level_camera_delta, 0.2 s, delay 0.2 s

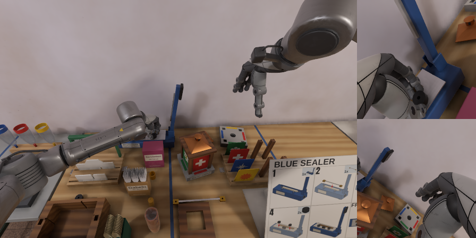R 192 259 389, 0 100 0, -10 0 100, 104, tips 9 -10 133, 25 112 135, 7 113 135, -11 113 131. L -124 585 567, 0 100 -1, -40 -1 -92, 18, tips 16 -35 133, 25 -71 135, 6 -68 134, -11 -44 66. Base. Head -6 40. Camera 669, 0 65 76, 100 0 0

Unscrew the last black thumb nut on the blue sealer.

R500500500500500500500 L502499501501403501485t501483494i499507498m500509496r500499495 B500500500
